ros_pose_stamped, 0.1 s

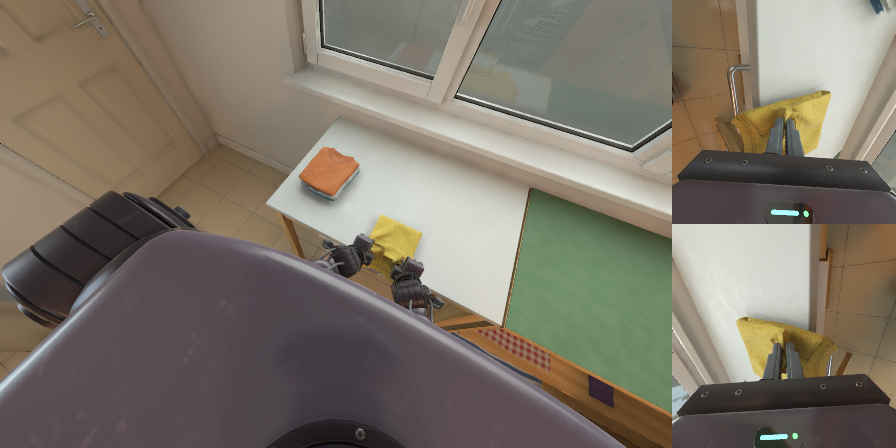R 413 -52 50, 65 12 -75, -76 1 -65, 6. L 411 79 50, 64 -12 -76, 76 -1 65, 4. Base. Camera 109 32 762, 41 23 -88, 49 -87 0
right_pose: {position: {x: 0.4129, y: -0.0519, z: 0.0496}, orientation: {x: -0.674, y: 0.651, z: -0.205, w: 0.284}}
right_gripper: {position: 0.0061}
left_pose: {position: {x: 0.4113, y: 0.0790, z: 0.0495}, orientation: {x: 0.680, y: 0.646, z: 0.203, w: 0.283}}
left_gripper: {position: 0.0037}
base: {forward: 0.0000, left: 0.0000, turn_left: 0.000}

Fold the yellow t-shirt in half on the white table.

right_pose: {position: {x: 0.4098, y: -0.0516, z: 0.0428}, orientation: {x: -0.671, y: 0.646, z: -0.216, w: 0.293}}
right_gripper: {position: 0.0000}
left_pose: {position: {x: 0.4087, y: 0.0785, z: 0.0427}, orientation: {x: 0.676, y: 0.641, z: 0.212, w: 0.294}}
left_gripper: {position: 0.0000}
base: {forward: -0.0001, left: 0.0000, turn_left: 0.000}
